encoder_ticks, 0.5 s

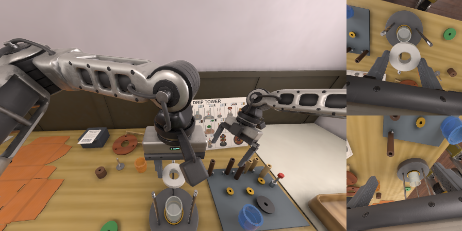R joints 107 31 -120 83 -46 72 -96, 455 -114 204, -28 31 -91, -74 -67 0, 110. L joints 109 27 -89 126 -70 88 -67, 283 51 289, 0 0 -100, -25 97 0, 55. Torso joints 458. Base. Camera 127 19 551, 82 18 -54, 21 -98 0
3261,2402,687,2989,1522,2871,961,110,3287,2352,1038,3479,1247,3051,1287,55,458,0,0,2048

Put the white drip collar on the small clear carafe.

3261,2402,687,2989,1522,2871,961,110,3251,2356,1006,3494,1190,3024,1292,49,458,0,0,2048
